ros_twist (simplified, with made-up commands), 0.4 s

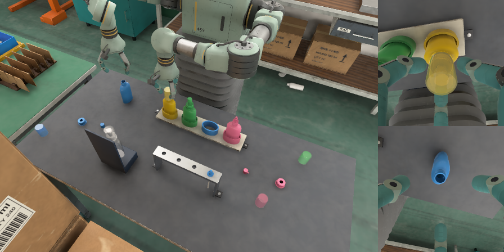R 385 -298 204, 0 0 -100, -21 -98 0, 82, tips 0 -49 146, 42 25 146, -43 24 146. L 382 -62 159, 0 0 -100, 34 -94 0, 42, tips 0 30 146, 24 -14 146, -25 -14 146. Base. Camera 1011 325 861, -56 -26 -79, -43 90 1

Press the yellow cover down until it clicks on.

right_twist: {linear: {x: 0.000, y: 0.000, z: 0.000}, angular: {x: 0.00, y: 0.00, z: 0.00}}
right_gripper: {position: 0.083}
right_thumb: {thumb_x: 0.000, thumb_y: 0.000, thumb_z: 0.000}
right_index: {index_x: 0.000, index_y: 0.000, index_z: 0.000}
right_middle: {middle_x: 0.000, middle_y: 0.000, middle_z: 0.000}
left_twist: {linear: {x: -0.001, y: -0.001, z: 0.053}, angular: {x: 0.00, y: 0.00, z: 0.00}}
left_gripper: {position: 0.044}
left_thumb: {thumb_x: 0.000, thumb_y: 0.000, thumb_z: 0.003}
left_index: {index_x: 0.002, index_y: -0.002, index_z: 0.003}
left_middle: {middle_x: 0.000, middle_y: 0.000, middle_z: 0.000}
cmd_vel: {linear: {x: 0.000, y: 0.000}, angular: {z: 0.000}}
